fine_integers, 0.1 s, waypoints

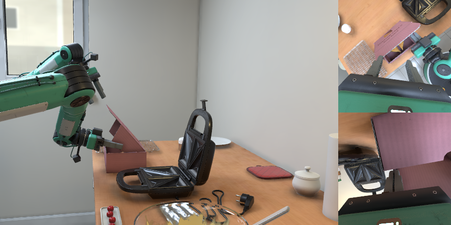R 577 234 103, 97 -1 -26, 1 100 2, 1. L 495 361 276, 47 -16 -87, -71 -66 -26, 59. Base. Camera 482 -1065 418, 21 97 -14, 98 -21 2
57743,23366,10349,268,18317,88,143,49511,36060,27553,-27021,12682,-7832,5866,0,0,0

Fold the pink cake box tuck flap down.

57821,23376,10471,276,18364,115,311,51339,34900,28928,-25939,15598,-5885,5866,29,-97,-3
